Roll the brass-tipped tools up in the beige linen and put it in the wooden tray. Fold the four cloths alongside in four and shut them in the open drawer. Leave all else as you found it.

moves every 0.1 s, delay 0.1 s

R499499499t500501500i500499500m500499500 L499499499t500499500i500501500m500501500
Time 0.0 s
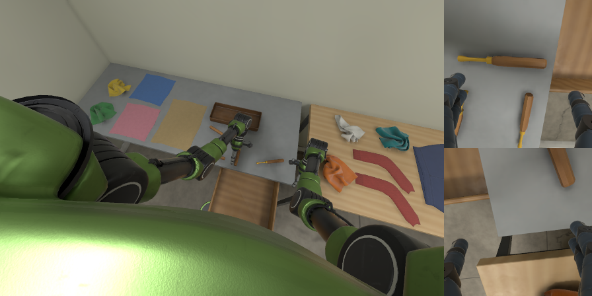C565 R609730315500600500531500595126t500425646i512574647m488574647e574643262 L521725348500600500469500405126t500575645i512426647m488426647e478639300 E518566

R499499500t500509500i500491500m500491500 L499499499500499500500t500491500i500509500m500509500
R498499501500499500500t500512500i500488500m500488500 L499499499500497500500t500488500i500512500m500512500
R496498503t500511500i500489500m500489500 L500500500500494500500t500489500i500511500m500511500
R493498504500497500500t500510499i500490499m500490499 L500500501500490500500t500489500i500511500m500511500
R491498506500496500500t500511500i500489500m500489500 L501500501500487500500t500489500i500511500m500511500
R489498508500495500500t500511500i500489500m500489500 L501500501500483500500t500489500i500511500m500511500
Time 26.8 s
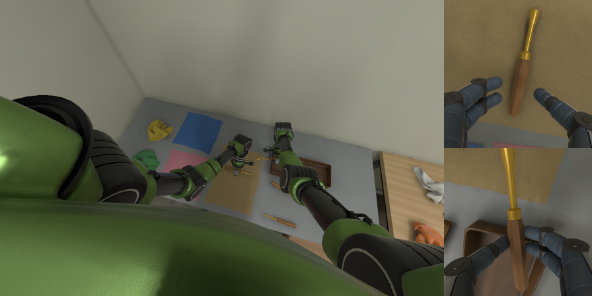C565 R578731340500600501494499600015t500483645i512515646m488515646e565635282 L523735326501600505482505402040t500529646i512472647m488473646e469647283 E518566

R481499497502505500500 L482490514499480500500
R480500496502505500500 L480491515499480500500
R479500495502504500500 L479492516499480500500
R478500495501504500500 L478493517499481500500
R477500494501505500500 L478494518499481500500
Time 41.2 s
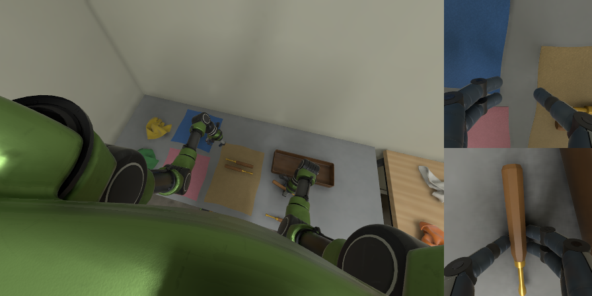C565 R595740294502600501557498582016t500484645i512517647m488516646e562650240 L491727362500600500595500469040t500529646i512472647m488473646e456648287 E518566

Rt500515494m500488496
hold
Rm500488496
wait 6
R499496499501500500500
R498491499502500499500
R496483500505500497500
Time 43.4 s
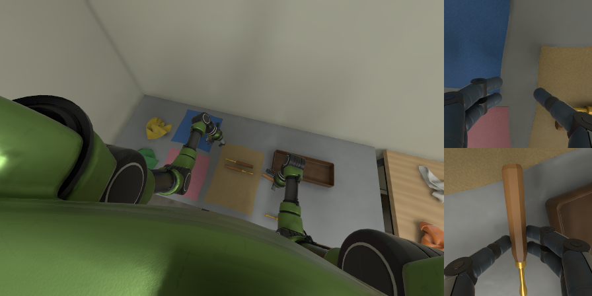C565 R576728303508599513550485585015t500484645i512517647m488517646e556651230 L491727362500600500595500469040t500529646i512472647m488473646e456648287 E518566

R462498518501496501500
R463498519500496501500
R463499519499495501500
R463499519498495501500
R462499519497495502500t500514495i500486495m500487495
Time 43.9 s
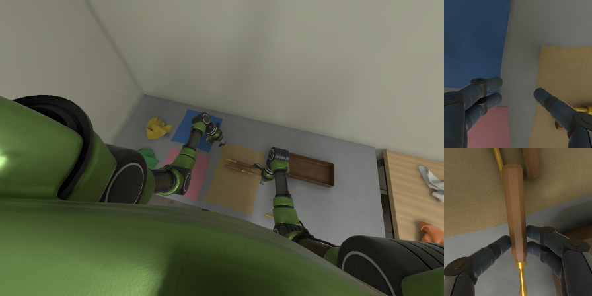C565 R560728312507599513545485588015t500484645i512517647m488517646e557650236 L491727362500600500595500469040t500529646i512472647m488473646e456648287 E518566

R462500519496495502500
R463500519496495503500
R463501519496495503500
R463501519495496503500
R463502520495496502500
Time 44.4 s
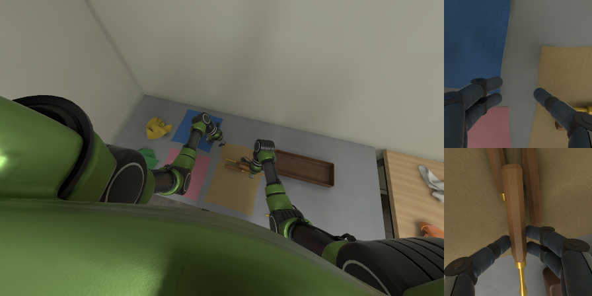C565 R544728320504600508538491592015t500484645i512516647m488516646e555649248 L491727362500600500595500469040t500529646i512472647m488473646e456648286 E518566

R463502520495496502500
R466502518496495502500
R470502515497496502500
R478501511498497502500
R485501507
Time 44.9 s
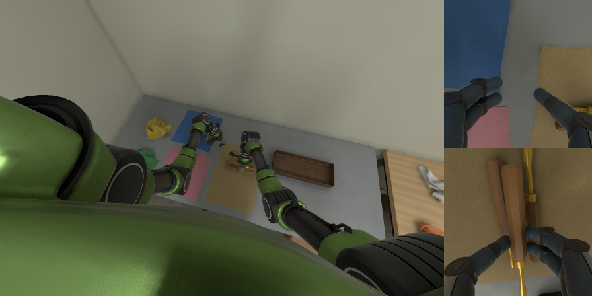C565 R530729328501600502533498595015t500484645i512516647m488516646e550644263 L491727362500600500595500469040t500529646i512472647m488473646e457648286 E518566

R492500503499499501500
hold
hold
hold
R500499500
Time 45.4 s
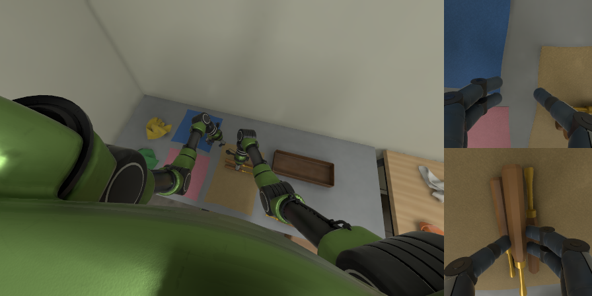C565 R526730330500600500531500595015t500484645i512516647m488516646e548642268 L491727362500600500595500469040t500529646i512472647m488473646e456648286 E518566

hold
hold
R500500499
R500501499
R500503498
R500503498
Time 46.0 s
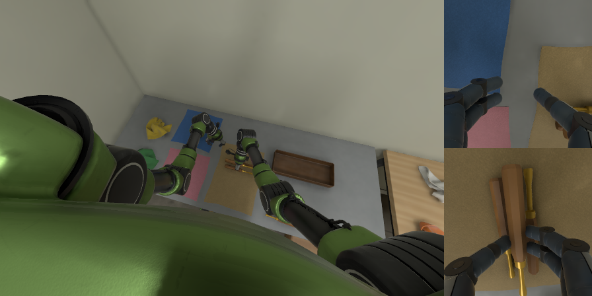C565 R526730330500600500531500595015t500484645i512516647m488516646e548642268 L491727362500600500595500469040t500529646i512472647m488473646e456648286 E518566

R501504499
R501503499
R501504499
R500504499
R500504499
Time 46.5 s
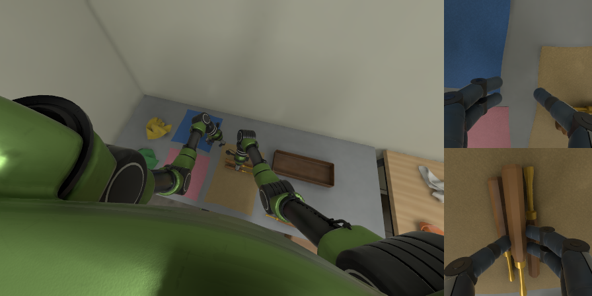C565 R526732330500600500531500595015t500484645i512516647m488516646e548642269 L491727362500600500595500469040t500529646i512472647m488473646e456648286 E518566

R500503499
R500503499
R500503499
R500504499
R500504499
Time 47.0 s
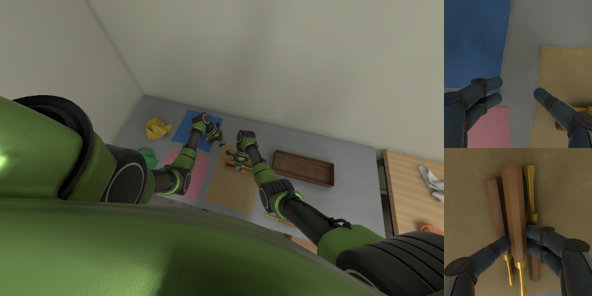C565 R526734330500600500531500595015t500484645i512516647m488516646e548641270 L491727362500600500595500469040t500529646i512472647m488473646e456648286 E518566

R501504499
R501503499
R501502499
hold
R500499499
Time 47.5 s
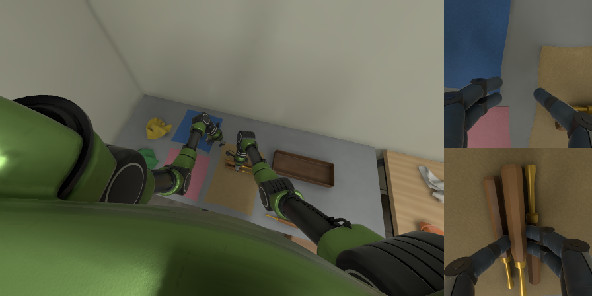C565 R526735331500600500531500595015t500484645i512516646m488516646e547640272 L491727362500600500595500469040t500529646i512472647m488473646e457648286 E518566

hold
hold
hold
hold
hold
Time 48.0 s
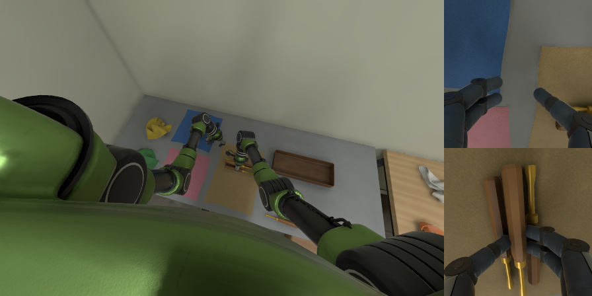C565 R526735331500600500531500595015t500484645i512516646m488516646e547640272 L491727362500600500595500469040t500529646i512472647m488473646e456648286 E518566

Rt500513495i500487495m500488496
Rt500506498i500494498m500494498
Rt500499500i500501500m500501500
Rt500498500i500502500m500502500
Rt500498500i500503500m500503500
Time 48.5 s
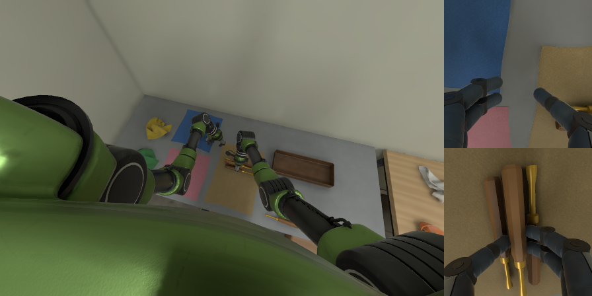C565 R526735331500600500531500595018t500482645i512517647m488517646e547640272 L491727362500600500595500469040t500529646i512472647m488473646e456648286 E518566

Rt500497500i500503500m500504500
Rt500497500i500503500
Rt500497500i500503500m500504500
Rt500497500
hold
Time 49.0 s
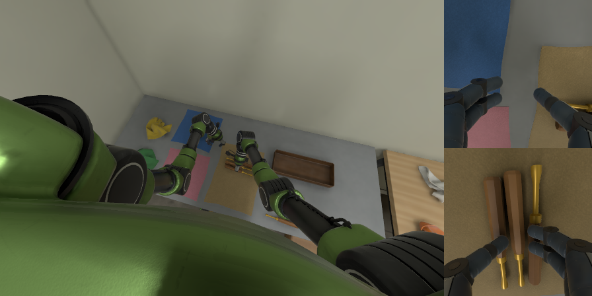C565 R526735331500600500531500595024t500479645i512521647m488521646e547640272 L491727362500600500595500469040t500529646i512472647m488473646e456648286 E518566

hold
Rm500502501
hold
hold
hold
